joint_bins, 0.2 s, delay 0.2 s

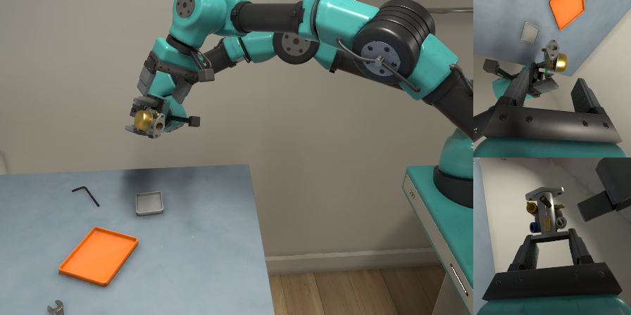R joints 10 64 51 101 88 -43, 825 -163 239, 28 83 48, -33 -38 86, 54. L joints -38 60 55 -42 65 -14, 769 -146 309, 45 13 -88, 80 39 46, 75. Camera 675 836 813, -6 -82 -57, -100 6 1

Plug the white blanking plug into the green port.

127 120 142 128 110 139 119 130 120 130 129 131 122 204
